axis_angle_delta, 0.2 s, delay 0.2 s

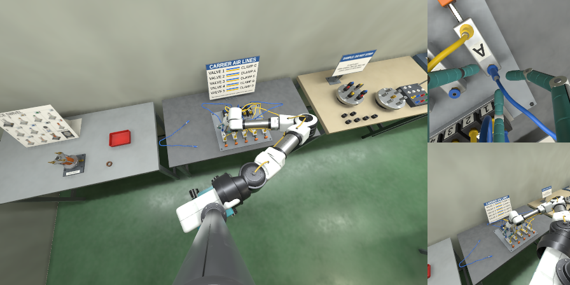R 459 -342 100, 26 9 -96, 93 25 27, 41, tips 0 -41 200, 17 10 199, -16 10 199. Base. Head -28 69. Camera 24 -37 1140, 32 -16 -93, -46 -89 0

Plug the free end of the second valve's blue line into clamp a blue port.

position: 0.0 0.1 1.7; rotation: 0.97 0.04 0.22 0.1; gripper: 4.5; thumb: 0.0 -0.5 -0.1; index: 0.0 0.0 0.0; middle: 0.0 0.1 0.0
base: 0.0 0.0 0.0
